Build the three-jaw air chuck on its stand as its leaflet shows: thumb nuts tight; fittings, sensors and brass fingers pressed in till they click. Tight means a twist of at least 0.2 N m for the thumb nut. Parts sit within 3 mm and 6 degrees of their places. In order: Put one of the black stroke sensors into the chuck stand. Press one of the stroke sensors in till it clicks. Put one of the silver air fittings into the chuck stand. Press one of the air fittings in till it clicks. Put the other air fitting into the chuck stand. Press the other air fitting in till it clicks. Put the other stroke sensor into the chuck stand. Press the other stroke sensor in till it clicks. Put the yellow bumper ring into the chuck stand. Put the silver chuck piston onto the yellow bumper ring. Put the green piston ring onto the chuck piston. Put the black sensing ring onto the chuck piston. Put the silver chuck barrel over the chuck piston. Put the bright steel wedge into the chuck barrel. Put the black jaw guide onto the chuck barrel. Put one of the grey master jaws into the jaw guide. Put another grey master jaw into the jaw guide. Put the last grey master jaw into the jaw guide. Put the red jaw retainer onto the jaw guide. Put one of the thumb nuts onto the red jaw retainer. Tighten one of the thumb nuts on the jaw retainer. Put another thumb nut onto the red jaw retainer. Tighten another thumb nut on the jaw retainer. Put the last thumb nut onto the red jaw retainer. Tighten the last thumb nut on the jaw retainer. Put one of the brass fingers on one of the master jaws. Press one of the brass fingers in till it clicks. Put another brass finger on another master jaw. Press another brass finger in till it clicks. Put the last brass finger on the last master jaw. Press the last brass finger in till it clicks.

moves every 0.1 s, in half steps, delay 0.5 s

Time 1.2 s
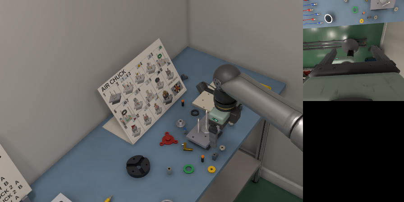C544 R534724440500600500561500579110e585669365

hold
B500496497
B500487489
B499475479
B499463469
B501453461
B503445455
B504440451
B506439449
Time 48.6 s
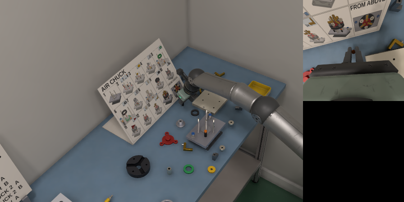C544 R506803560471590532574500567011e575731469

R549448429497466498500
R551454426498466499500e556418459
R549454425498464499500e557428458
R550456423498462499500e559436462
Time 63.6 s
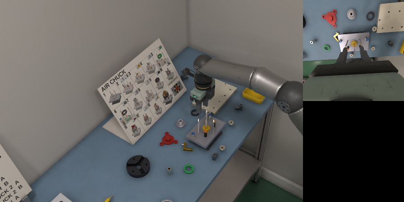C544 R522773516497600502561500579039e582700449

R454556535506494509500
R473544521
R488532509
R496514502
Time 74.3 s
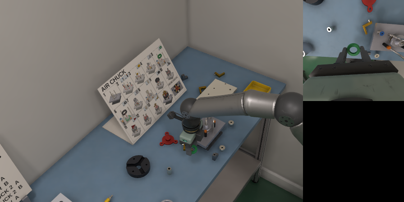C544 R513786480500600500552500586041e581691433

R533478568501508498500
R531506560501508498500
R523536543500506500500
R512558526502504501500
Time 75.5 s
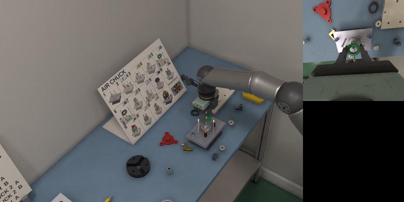C544 R529783510500600500563500578041e585695445

R500512500497500501500
R499518502
R500520500
R500526500
R500532500
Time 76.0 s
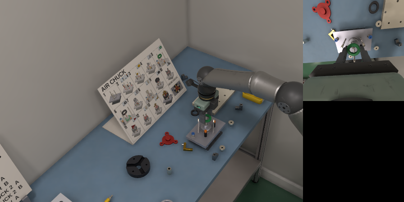C544 R529783510500600500563500578041e584695445

R500534500
R500530500
R500520500
R500510500
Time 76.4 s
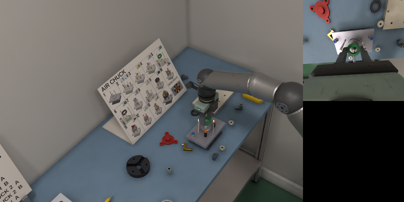C544 R529788511500600499563501578041e584696447

R500504500
hold
hold
R500502500500500500510
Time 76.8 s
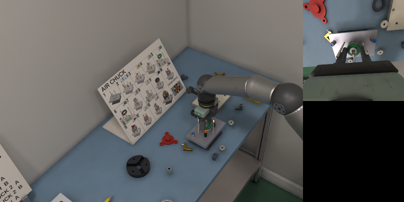C544 R529794511500600499563501578041e582698448

R500502500500500500509
hold
hold
R500488500
R500466500
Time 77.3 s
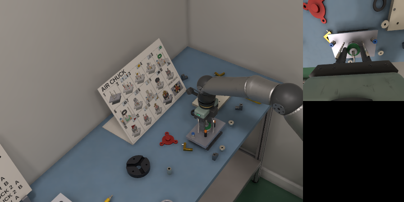C544 R529795511500600499563501578043e582698448

R500440500
R500414500
R499404502
R500408504
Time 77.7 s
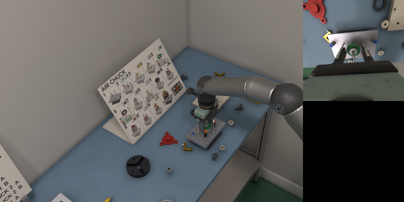C544 R529794511500600499563501578050e582698448

R498432515
R493470531502500501500
R488514549503498502495
R484550563502498504500
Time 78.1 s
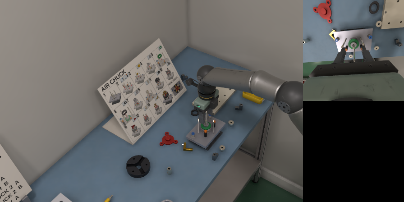C544 R529777511499600500563501578050e586694445

R482570571502500504500
R481578573502500504500
R482578571504498505500
R481578573504498505500
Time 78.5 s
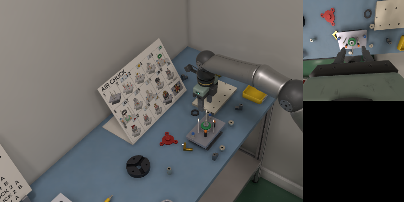C544 R527769517499600501563500578046e585696448

R480576570504498505500
R481572564505498503500
R487560548505500503500
R493546526
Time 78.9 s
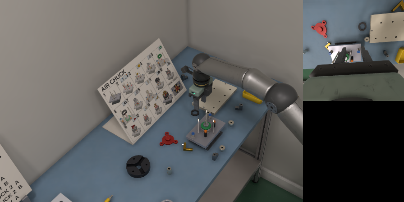C544 R523785533496600502562501578045e580712461

R498526511
R499510502
hold
hold
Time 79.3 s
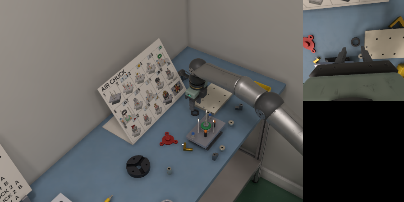C544 R520801547494600505561500579045e577732472

hold
R499512502
R499526502
R500532500
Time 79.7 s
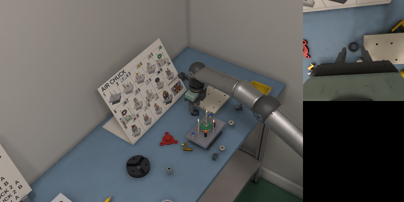C544 R519804548493600506562500579045e577734473

R499530497499500502500
R498520499
R500512500
hold
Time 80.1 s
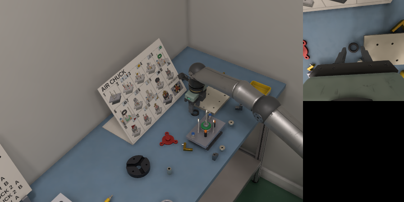C544 R519807548493600506562500579045e577736473

hold
R500500500500500500481
hold
hold
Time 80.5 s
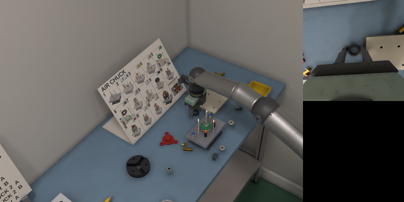C544 R519812548493600505562501579045e577737473

hold
R500496500
R500480500
R500460500
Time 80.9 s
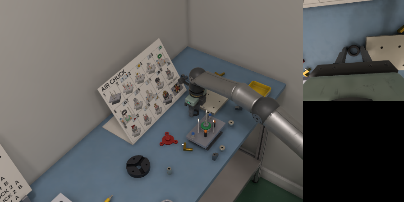C544 R519812548493600505562501579037e577737473

R500436500
R501416498
R504406490
R506408475
R511422452
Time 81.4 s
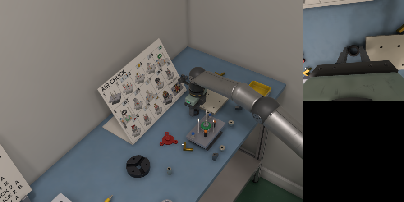C544 R519809548492600505561501579037e577735473

R516436432
R519446420e517398428
R521456417499502497500
R522460415
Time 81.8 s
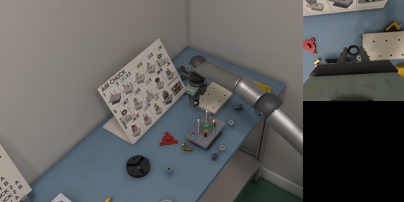C544 R520790546492600505562500579037e579726470

R520464418500502500500
R517482431500502500500
R512504446
R507534469
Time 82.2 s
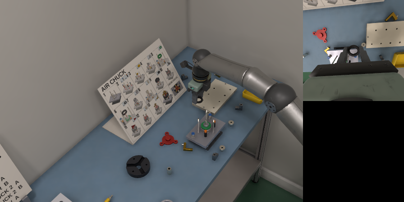C544 R523777531492600505562500579037e583703455

R504554486
R500552496
R499536497
R500516500
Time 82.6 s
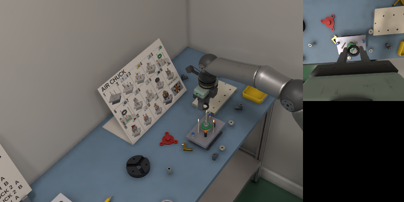C544 R527771514493600506563500578037e589691443

hold
R500500500
hold
hold
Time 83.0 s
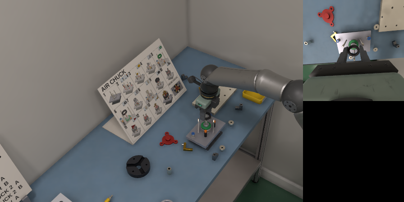C544 R528781511493600506563500578037e587692443

R500506500
R499512502
R499514502
R500514500
R501522498
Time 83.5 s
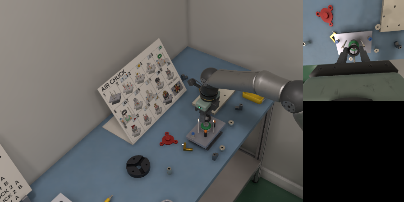C544 R528782511493600506563500578037e587692443

R500530500
R500528500
R500524500
R500516500
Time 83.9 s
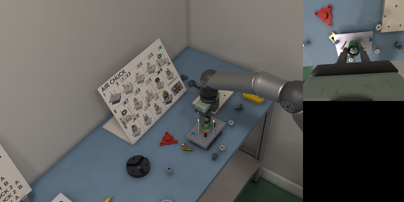C544 R528785511493600506563500578037e587693444

R500508500
R500502500
hold
hold
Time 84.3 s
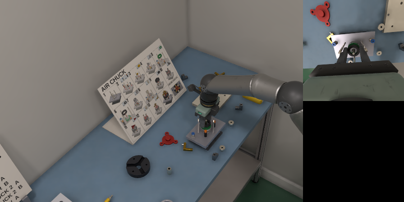C544 R528791511493600506563500578037e585695445

hold
R500500500499500502510
R500500500499500502509
hold
hold
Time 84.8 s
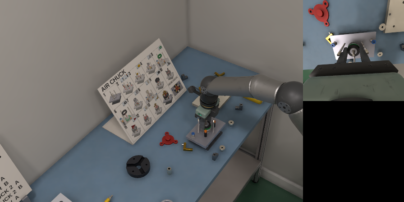C544 R528792511493600506563500578037e585695446

R500488500
R500468500
R500440500
R500414500
R499400497
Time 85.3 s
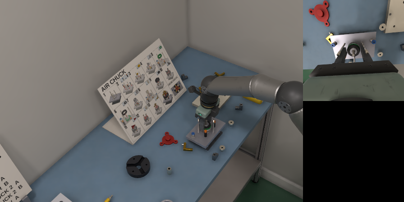C544 R528792511492600505563501578046e585695446

R496400491
R488422474499498497500
R477456450
R463490430499496497528
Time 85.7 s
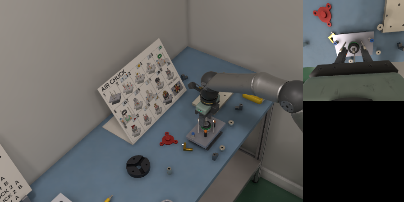C544 R528783511492600505563501578046e588691443

R457518417499494497500
R454530410498494499500
R454532408498494499500
R456534409498494496500e476500464
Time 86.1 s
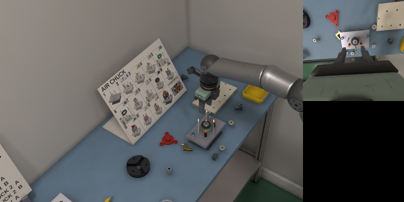C544 R526763507493600505562500578046e591687438

R454536408498494496500e473504464
R455534406499494497500
R456532409498494499500
R454532408498494499500
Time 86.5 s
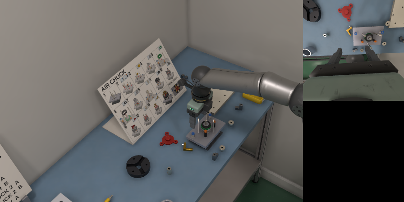C544 R517767488494600504559500581074e588686431

R454534408499494497500
R454534408499494497500
R456534409497494498500
R454534408497494498500
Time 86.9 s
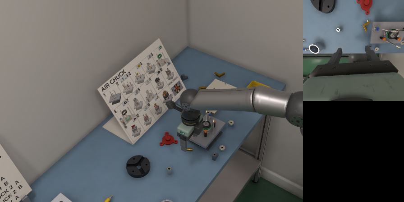C544 R506775467496600503555499583074e582687423

R454534408498494499500
R457530414498496499500
R464528426498496499500
R474526446
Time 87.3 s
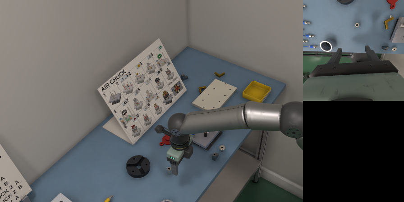C544 R496782447498600502551499586074e575691417

R486526473500498500500
R495522492
hold
hold
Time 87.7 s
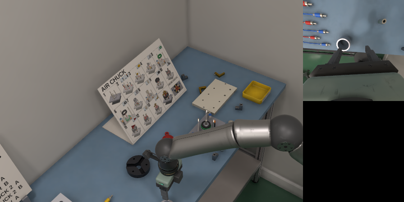C544 R486789427500600500548500588074e568697411

hold
R502520501
R502542501499500502500
R500552500
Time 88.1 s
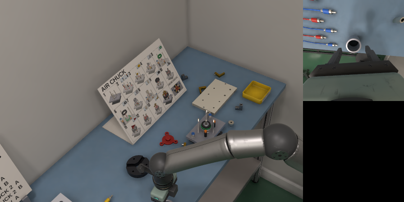C544 R483795422500600500547500588074e565700409

R500550500
R500536500
R500518500
hold
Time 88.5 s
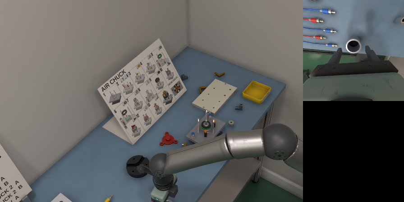C544 R484798422500600500547500588074e564701410

hold
R500500500500500500472
hold
hold
